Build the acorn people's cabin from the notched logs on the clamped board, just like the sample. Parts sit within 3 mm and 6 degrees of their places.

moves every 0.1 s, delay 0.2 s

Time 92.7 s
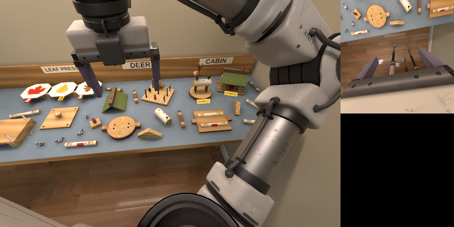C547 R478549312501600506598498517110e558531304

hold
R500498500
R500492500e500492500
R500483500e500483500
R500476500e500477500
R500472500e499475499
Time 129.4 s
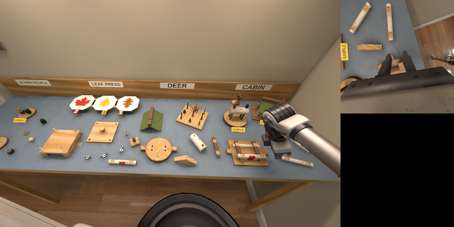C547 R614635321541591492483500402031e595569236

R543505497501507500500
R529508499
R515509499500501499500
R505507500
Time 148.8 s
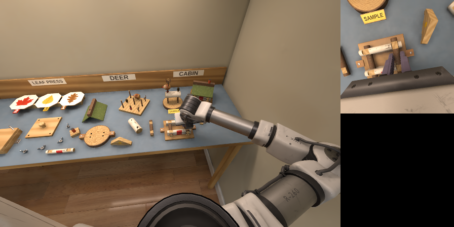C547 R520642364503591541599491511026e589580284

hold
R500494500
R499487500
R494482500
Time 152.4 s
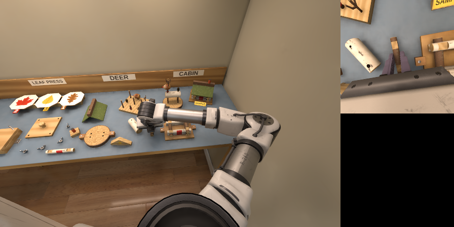C547 R476649364493592539599500517016e565587315

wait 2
R500495500
R501488500
R504478500
R508471499500501500500
R518470498500502500500
R529474497500503500500
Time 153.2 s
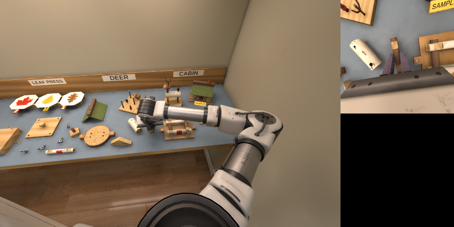C547 R476644364493592539599500517016e566584314

R539483496
R543492496500503500500
R538500496
R530506497499502500500
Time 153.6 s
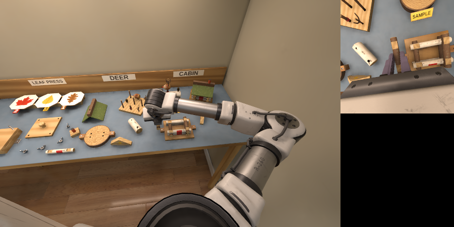C547 R489634362495592540599500514016e577578303

R517510498
R507510500
R501506500
hold
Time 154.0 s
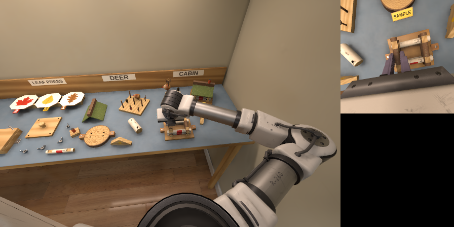C547 R500636361495592539599500511016e582580296

R500500500
hold
hold
R500502500
R500504500
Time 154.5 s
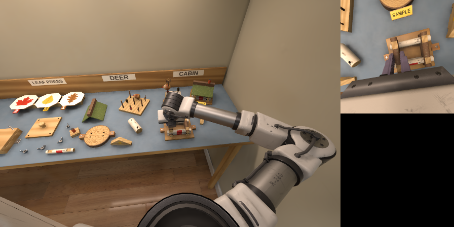C547 R500637361495592539599500511016e582580296

R500505500
R500505500
R500505500
R501506500
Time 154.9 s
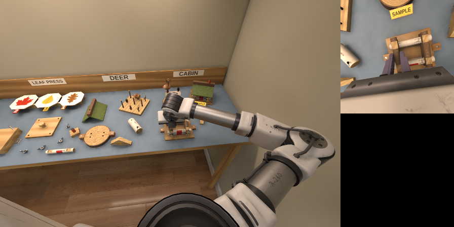C547 R500639361495592539599500511016e582581296

R500506500
R500505500
R500504500
R500503500500499500510
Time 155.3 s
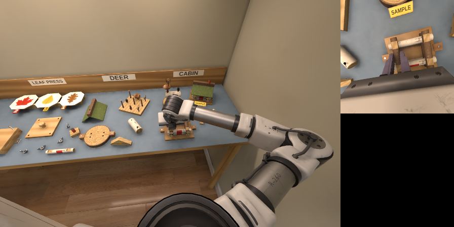C547 R500641361495592539599500511016e582582296

R500502500
hold
hold
hold
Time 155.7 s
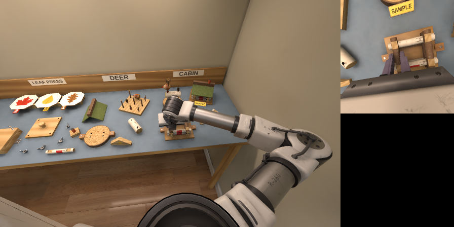C547 R500642361495592539599500512016e582583296

hold
hold
hold
hold
hold
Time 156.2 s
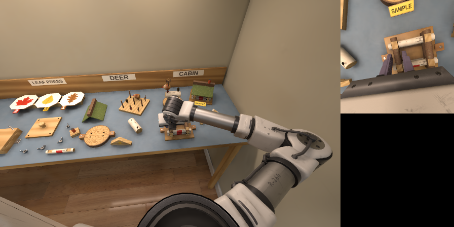C547 R500642361495592539599500512026e582583296

R500494500
R499488500
R492480498
R482477495500498500505
R467479492500493500500
R455485489500487500500
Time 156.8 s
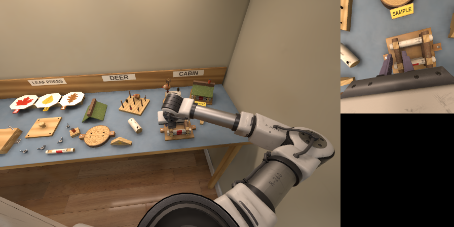C547 R498636361495592539599500512026e581579298

R448491487500482500500
R445495486500480500500
R444498486501479500500
R444499486501478501500
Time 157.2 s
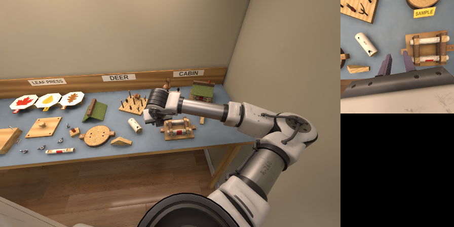C547 R480631356488592537595500532031e572577309

R444499486500478501500
R444499486500478501500
R444500486500478500500
R444501486500478500500
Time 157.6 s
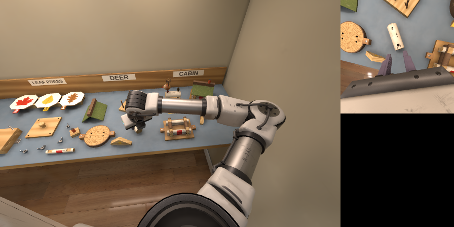C547 R459630351478592533583500556031e562577318

R445500486500479501500
R445500486500479501500
R445500486501479501500
R444500485500478501500
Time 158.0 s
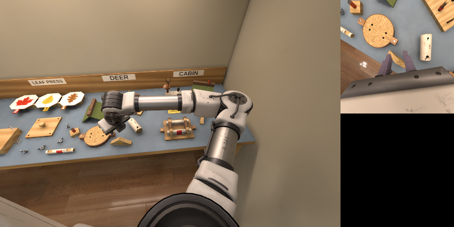C547 R436630345468592525562500579031e545577329

R445500486500478501500e453507513
R446500486500479501500e452506511
R446502486500479501500e451506507
R446503486500479500500e450508505
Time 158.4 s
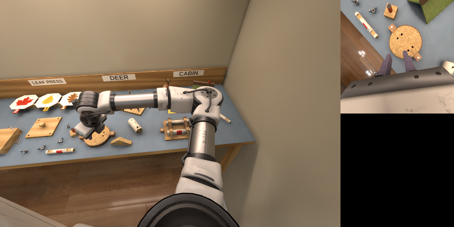C547 R411631338461591512531500595031e521580336

R446504486501480501500e448506502
R448509486500482501500
R455511489500486501500
R465515491500491500500
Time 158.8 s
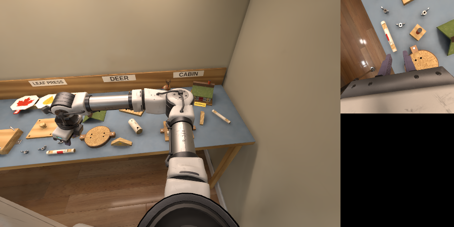C547 R388633332459591501502500600031e500583337

R479515494501496500500
R490512498
R497507500500500501500
hold
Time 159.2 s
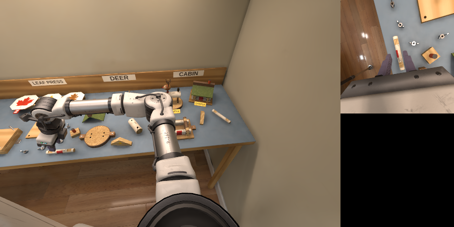C547 R376638329459591496490500600031e490586336

hold
hold
R500507501
R501515501500499500500
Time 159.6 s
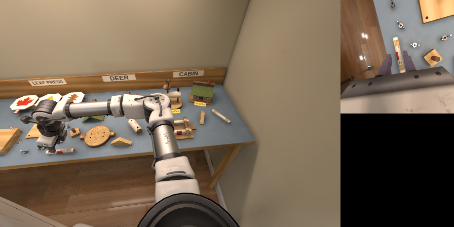C547 R375639329459591496490500600031e490586336

R501521501
R500521501
R500517500
R500511500
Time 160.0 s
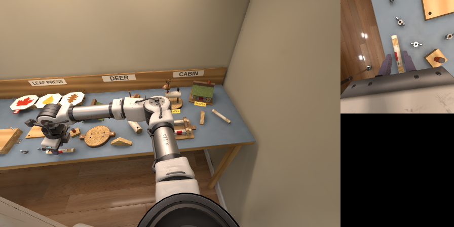C547 R375647329459591495489500599031e490590335

R500506500
R500502500
hold
R500499500500500500478
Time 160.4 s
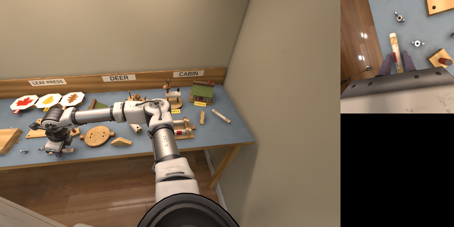C547 R375650329459591495489500599031e490592335

hold
hold
hold
hold
hold
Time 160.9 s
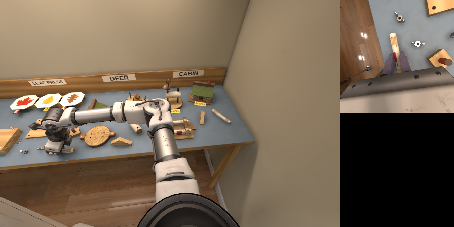C547 R375650329459591495489500599016e490591335

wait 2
R501494500
R503486500
R514477503
R527474505
R541475508
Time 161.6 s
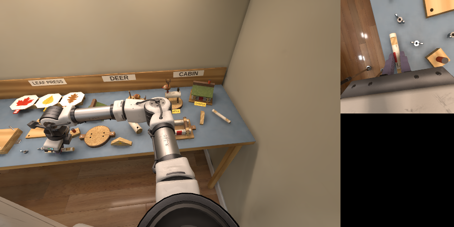C547 R376646329459591495489500599016e490590335

R550480509
R555486510
R557489510
R557492511
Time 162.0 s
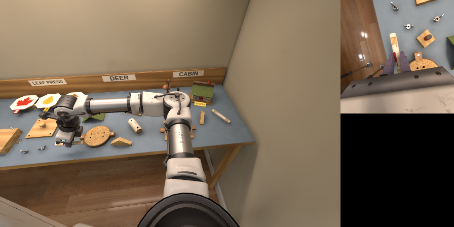C547 R397636333458591496490500599016e511585337

R557494511
R557496511e553503485
R557496510e553505481
R557497510500499500500
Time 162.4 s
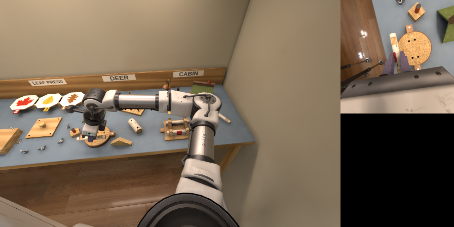C547 R417633337458591496489500599016e529584334

R558497510
R558499510
R557498511
R557499511
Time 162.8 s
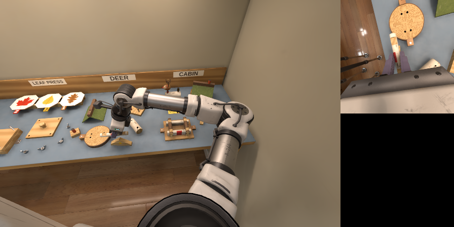C547 R444632342458591496489500599016e556586322

R557500510
R557500510
R557500510
R557500511
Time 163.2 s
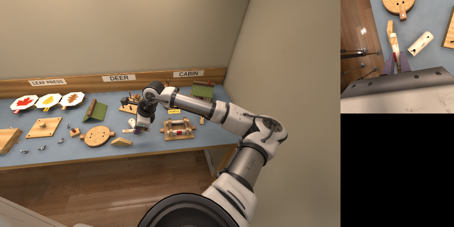C547 R467631346458591495489500599016e572588308

R557501510e523506467
R557502510
R557503510
R551504509
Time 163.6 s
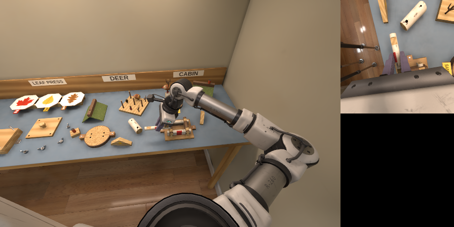C547 R491632351458591495489500599016e582590294

R543505508
R529508505500499499500
R516509503
R506506501
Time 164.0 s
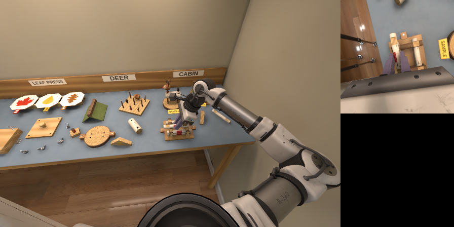C547 R508633354458591495489500599016e586591287

hold
hold
R499500500
hold
hold
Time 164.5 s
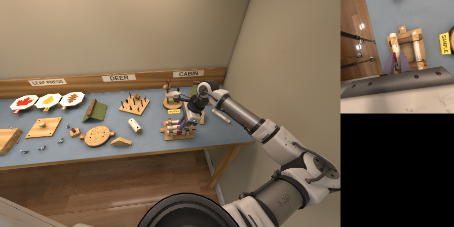C547 R510635354459591495488500599016e587592285

R500501500
R500503500
R500505500
R499505500
R499505500
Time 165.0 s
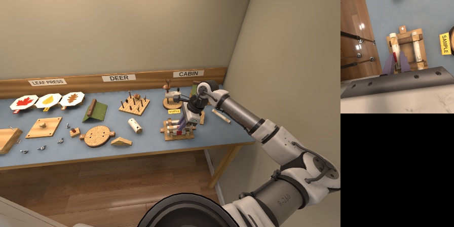C547 R510636354459591495488500599016e587592285

R500505500
R500505500
R500505500
R500505500
